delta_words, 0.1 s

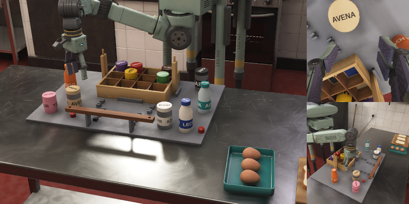R -301 719 1610, 1 100 0, -67 0 74, 64. Base. Camera 1738, -1 47 88, 100 3 0

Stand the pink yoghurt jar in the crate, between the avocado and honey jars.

R left 46 down 1 near 27 tipleft 1 B500500500
